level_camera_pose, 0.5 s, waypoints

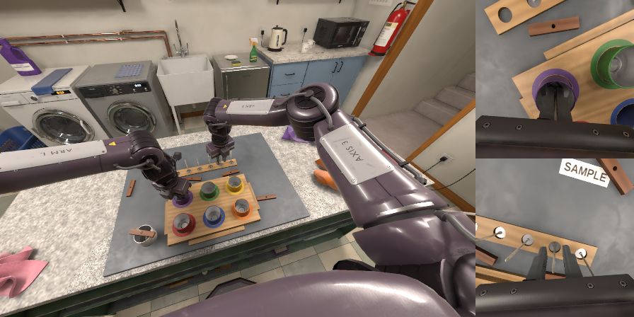R -77 550 494, -7 99 9, 81 1 58, 24. L -215 548 309, 3 99 12, 97 0 -25, 2. Base. Camera 599, 0 74 68, 100 0 0
R481638373493599509581501558024 L446637327503599512597500475002 B500500500

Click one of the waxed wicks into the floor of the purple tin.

R481641373493599509581501558024 L446642327503599512597500475000
